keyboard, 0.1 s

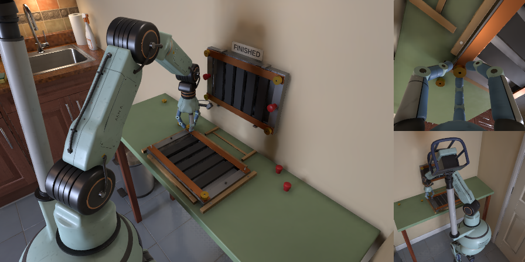R -42 630 894, 0 100 0, -72 0 -70, 30, tips 0 -23 147, 20 11 147, -20 11 147. Base. Camera 677, -1 59 80, 100 2 0

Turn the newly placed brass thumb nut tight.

> q1
